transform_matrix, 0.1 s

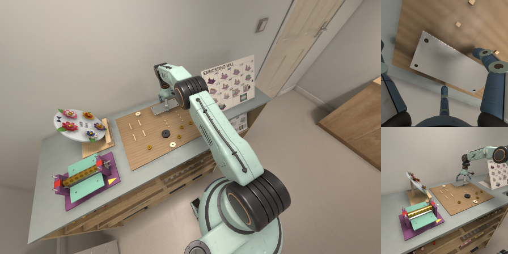R 690 4 35, 0 0 -100, -4 100 0, 142, tips 0 -110 128, 59 34 147, -59 34 147. Base. Camera 33 176 691, 50 -27 -82, -47 -88 0
matrix: -0.999 -0.037 0.003 0.690 -0.037 0.999 -0.003 0.004 -0.003 -0.003 -1.000 0.035; gripper: 0.142; thumb: 0.000 -0.110 0.128; index: 0.059 0.034 0.147; middle: -0.059 0.034 0.147
base: 0.000 0.000 0.000

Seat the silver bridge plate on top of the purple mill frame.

matrix: -0.999 -0.037 0.004 0.690 -0.037 0.999 -0.002 0.004 -0.004 -0.003 -1.000 0.025
